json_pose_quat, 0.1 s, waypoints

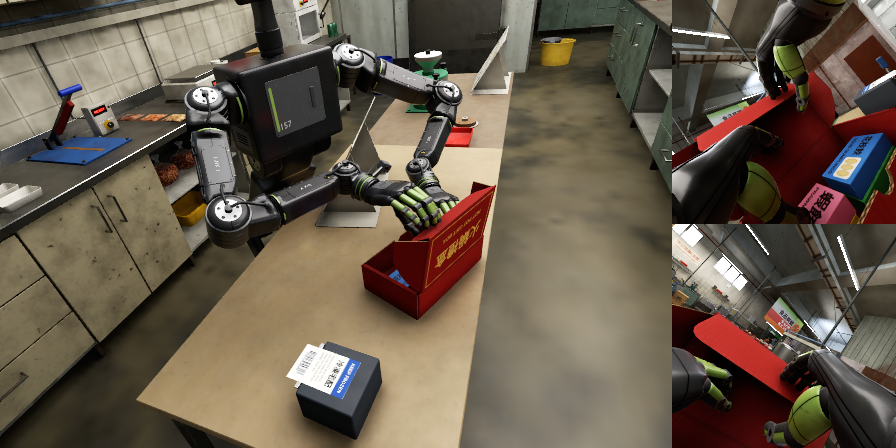R 533 -2 970, 73 6 -68, 68 5 73, 60, tips 15 10 125, 21 83 125, 4 87 125, -12 82 122, -28 86 109. L 513 81 877, 59 -35 -73, -64 36 -68, 91, tips 17 1 124, 21 -103 125, 4 -106 125, -13 -106 121, -28 -102 103. Base. Camera 990 -511 1455, -70 44 -56, 61 78 -14
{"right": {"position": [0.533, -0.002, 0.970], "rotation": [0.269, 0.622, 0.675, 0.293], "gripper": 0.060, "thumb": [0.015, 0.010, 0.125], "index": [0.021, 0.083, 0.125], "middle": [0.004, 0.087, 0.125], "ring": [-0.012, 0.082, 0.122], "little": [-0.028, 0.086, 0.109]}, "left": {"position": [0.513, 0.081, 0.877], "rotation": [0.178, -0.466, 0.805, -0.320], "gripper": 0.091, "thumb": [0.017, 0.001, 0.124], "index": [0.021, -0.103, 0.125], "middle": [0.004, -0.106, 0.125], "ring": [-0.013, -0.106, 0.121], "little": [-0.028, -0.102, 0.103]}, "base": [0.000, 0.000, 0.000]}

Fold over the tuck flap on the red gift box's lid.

{"right": {"position": [0.530, -0.003, 0.964], "rotation": [0.245, 0.631, 0.685, 0.269], "gripper": 0.053, "index": [0.021, 0.079, 0.125], "middle": [0.004, 0.080, 0.125], "ring": [-0.013, 0.083, 0.122]}, "left": {"position": [0.513, 0.081, 0.872], "rotation": [0.178, -0.472, 0.802, -0.321], "gripper": 0.096, "thumb": [0.018, 0.007, 0.123], "index": [0.021, -0.105, 0.125], "middle": [0.004, -0.106, 0.126], "ring": [-0.012, -0.107, 0.121], "little": [-0.028, -0.104, 0.102]}}
